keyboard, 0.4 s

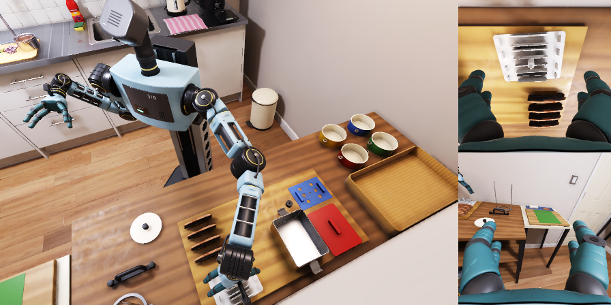R -716 615 636, 16 14 -98, -96 -19 -19, 112, tips 19 -66 131, 19 66 131, -19 66 131, -19 -66 131. L 5 778 122, -4 100 2, -92 -3 -39, 112, tips 19 78 123, 19 -79 123, -19 -79 123, -19 79 123. Base. Camera 1706, 0 79 62, 100 1 0

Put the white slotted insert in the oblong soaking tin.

L> d4 f14 s3 k1 q1 l1
